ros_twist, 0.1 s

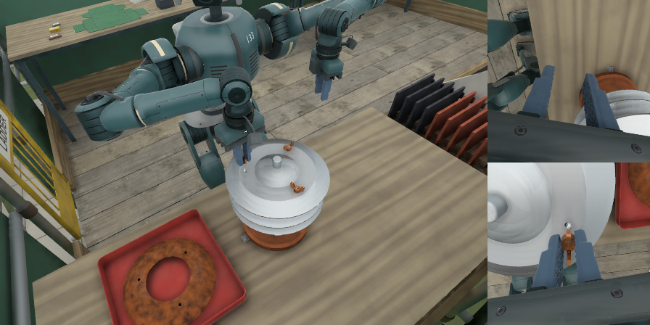R 433 -174 309, 1 0 -100, 7 -100 0, 14. L 345 170 317, 1 -2 -100, 95 -30 1, 32. Base. Camera 871 -412 829, -60 33 -73, 54 84 -7

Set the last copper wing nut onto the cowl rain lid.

right_twist: {linear: {x: 0.002, y: 0.006, z: -0.054}, angular: {x: 0.00, y: 0.00, z: 0.00}}
right_gripper: {position: 0.000}
left_twist: {linear: {x: 0.000, y: 0.000, z: 0.000}, angular: {x: 0.00, y: 0.00, z: 0.00}}
left_gripper: {position: 0.032}
cmd_vel: {linear: {x: 0.000, y: 0.000}, angular: {z: 0.00}}
